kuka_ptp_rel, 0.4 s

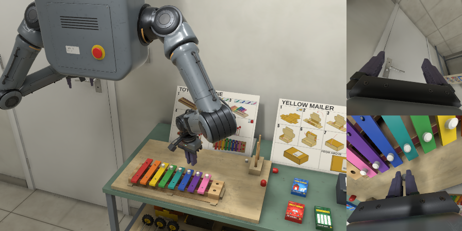R joints -36 37 -21 117 -13 -63 72, 194 -266 90, 16 -6 -99, 35 94 0, 13. L joints -26 30 -6 138 32 -90 26, 347 365 313, 39 27 -88, -57 82 0, 94. Torso joints 655. Base. Camera -972 -651 944, 83 33 -46, 36 -93 -3

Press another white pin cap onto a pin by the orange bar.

R: PTP_REL {A1 15.19, A2 2.85, A3 -34.05, A4 1.72, A5 36.14, A6 -8.74, A7 -8.23}
R: GRIP(0.0)
L: PTP_REL {A1 -0.02, A2 0.01, A3 0.06, A4 0.06, A5 0.01, A6 -0.07, A7 -0.04}
